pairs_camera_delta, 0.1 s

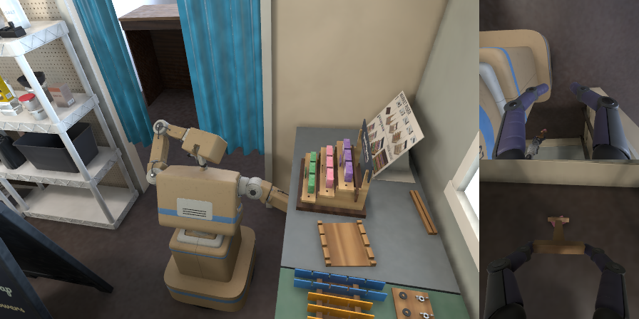R 561 637 1754, 67 65 35, -23 63 -74, 73, tips 0 -46 146, 0 44 147. L -229 76 1840, 7 77 64, 23 -63 74, 34, tips 0 26 146, 0 -25 147. Base. Camera 1813, -8 -77 -64

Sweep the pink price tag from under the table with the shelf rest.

R: position x=+0 y=-1 z=-1 grip=-14 thumb thumb_x=+0 thumb_y=+14 thumb_z=-1 index index_x=+0 index_y=-21 index_z=-3 | L: position x=+0 y=+0 z=+0 | base forward=+0 left=+0 turn_left=+0.0
